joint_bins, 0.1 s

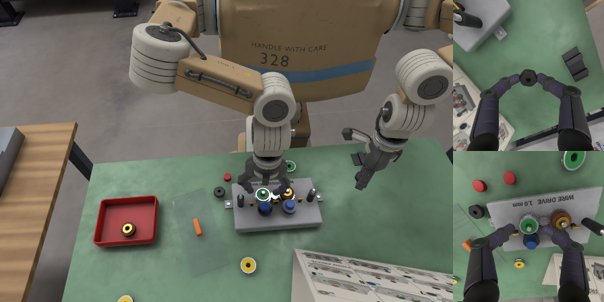R joints 110 6 -109 97 -71 16 97, 371 -93 70, 0 0 -100, 9 100 0, 47, tips 0 -32 146, 0 32 146. L joints 115 18 -109 115 -70 15 157, 341 153 88, 0 0 -100, -88 48 0, 25, tips 0 21 146, 0 -21 147. Torso joints 483. Base. Camera 702 -147 731, -56 -5 -82, -3 100 -5

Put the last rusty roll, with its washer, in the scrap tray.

132 123 128 124 129 133 121 96 128 128 128 128 128 128 128 128 128 128 128 128 128 21 128 128 128 128 128 128 128 128 128 128
